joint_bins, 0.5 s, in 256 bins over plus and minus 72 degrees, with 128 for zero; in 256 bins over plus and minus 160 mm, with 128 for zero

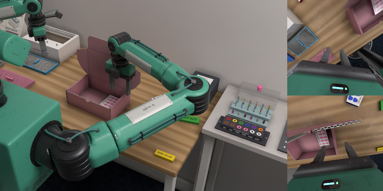R joints 100 34 -92 105 100 -92 73, 551 -112 125, -1 0 -100, -4 -100 0, 64. L joints 105 54 -89 105 106 -96 6, 551 264 186, -1 -11 -99, -73 -68 8, 34. Torso joints 499. Base. Camera -449 -711 993, 71 35 -61, 47 -88 4

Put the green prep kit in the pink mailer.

132 152 125 132 128 125 139 148 128 128 128 128 128 128 128 80 128 128 128 128
